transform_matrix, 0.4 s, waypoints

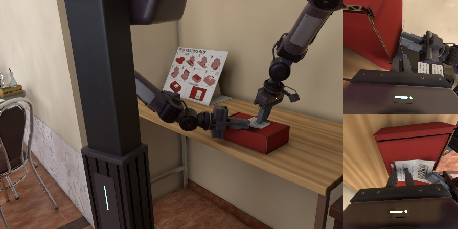R 370 -294 81, 13 28 -95, -94 33 -3, 20. L 300 -255 81, 52 -84 -14, 7 -11 99, 8. Base. Camera -665 -568 481, 79 52 -33, 53 -85 -6
right matrix: -0.301 -0.944 0.131 0.370 -0.903 0.327 0.279 -0.294 -0.306 -0.034 -0.951 0.081; gripper: 0.020
left matrix: 0.851 0.072 0.520 0.300 0.525 -0.114 -0.844 -0.255 -0.001 0.991 -0.135 0.081; gripper: 0.008
base: 0.000 0.000 0.000

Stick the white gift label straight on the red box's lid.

right matrix: -0.300 -0.944 0.134 0.371 -0.903 0.327 0.280 -0.293 -0.308 -0.037 -0.951 0.078
left matrix: 0.850 0.073 0.521 0.291 0.526 -0.115 -0.843 -0.240 -0.001 0.991 -0.136 0.082; gripper: 0.009
